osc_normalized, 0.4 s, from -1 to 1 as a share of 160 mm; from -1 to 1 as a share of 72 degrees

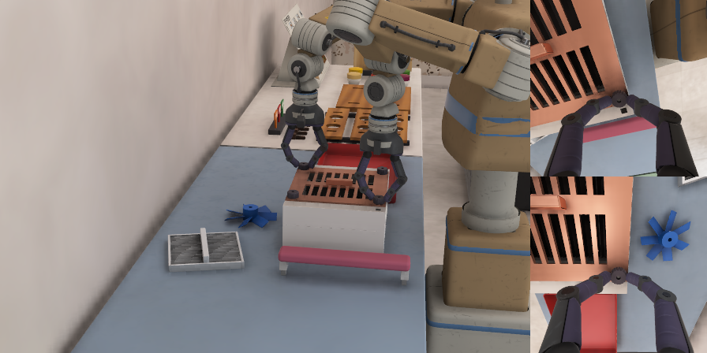R 439 -98 920, 0 0 -100, 100 -3 0, 20, tips 0 -19 145, 0 18 146. L 252 91 921, 0 0 -100, -97 24 0, 19, tips 0 19 145, 0 -17 146. Base. Camera 219 1773 1576, 16 -93 -35, -99 -17 0

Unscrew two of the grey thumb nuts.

[0.000, 0.000, 0.000, 0.000, 0.000, 0.000, 0.98, 0.000, 0.240, -0.173, 0.000, -0.314, -0.283, 0.000, 0.000, 0.000, 0.000, 0.000, 0.000, 0.99, 0.000, -0.243, -0.171, 0.000, 0.311, -0.283, 0.000, 0.000, 0.000]
